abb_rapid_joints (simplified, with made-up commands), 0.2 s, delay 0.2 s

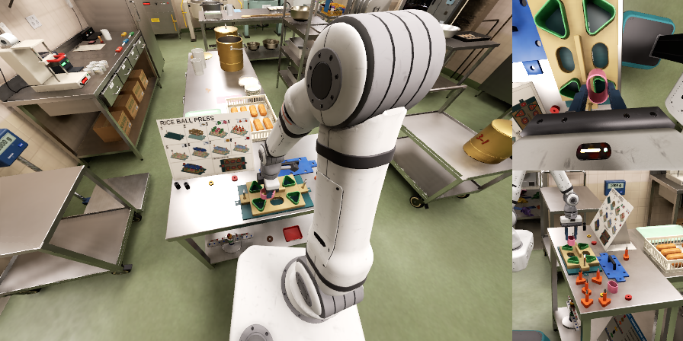R joints -21 16 137 1 26 -84, 385 125 117, 0 1 -100, -97 -24 0, 37. Torso joints 560. Camera -1 154 735, 62 3 -78, 5 -100 0
MoveAbsJ [-20.8,16.1,137.2,0.7,26.5,-83.8], v10, fine, tool0;
g_MoveTo 37.3;
Set_torso [559.9];

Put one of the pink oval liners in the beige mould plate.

MoveAbsJ [-13.9,20.4,140.0,0.2,19.5,-90.7], v150, fine, tool0;
g_MoveTo 34.3;
